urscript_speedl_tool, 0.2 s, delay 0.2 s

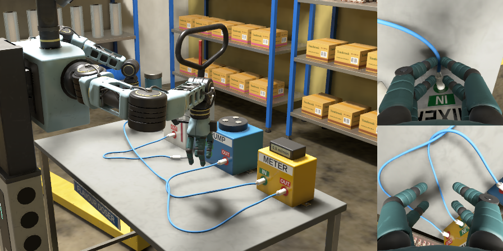R 30 632 1436, 0 100 0, 32 0 95, 40, tips 19 -28 131, 19 28 131, -19 28 131, -19 -29 131. L -237 715 2040, 2 100 2, -46 0 89, 2, tips 19 7 132, 19 -11 131, -19 -13 131, -19 11 130. Base. Camera 1568, 0 34 94, 100 1 0

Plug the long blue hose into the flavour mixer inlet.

speedl(in_tool([0.134, 0.185, 0.037, -0.01, 0.00, -0.23]), a=5) # right
rq_move(162) # right
set_thumb([0.000, 0.000, 0.000]) # right
set_index([0.000, 0.000, 0.000]) # right
set_middle([0.000, 0.000, 0.000]) # right
set_ring([0.000, 0.000, 0.000]) # right
speedl(in_tool([0.057, -0.003, -0.112, 0.02, 0.01, 0.28]), a=5) # left
rq_move(0) # left
set_thumb([0.000, 0.064, -0.018]) # left
set_index([0.000, -0.092, -0.023]) # left
set_middle([0.000, -0.073, -0.020]) # left
set_ring([0.000, 0.079, -0.022]) # left
set_base([-0.002, 0.000, 0.00])
